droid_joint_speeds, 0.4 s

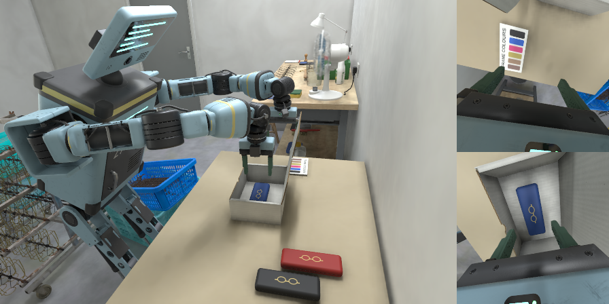R joints 123 -3 -106 57 105 -82 -34, 578 30 946, 0 -1 -100, 100 2 0, 72. L joints 115 35 -87 64 88 -93 -61, 630 300 961, -1 2 -100, -100 1 1, 110. Torso joints 423. Base. Camera 756 -800 1452, -28 85 -45, 96 28 -8

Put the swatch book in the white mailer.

[0.02, 0.10, 0.00, 0.12, -0.01, 0.02, 0.16, 0.34, 0.00, 0.00, 0.00, 0.00, 0.00, 0.00, 0.00, 0.00, 0.000, 0.000, 0.000, 0.000]
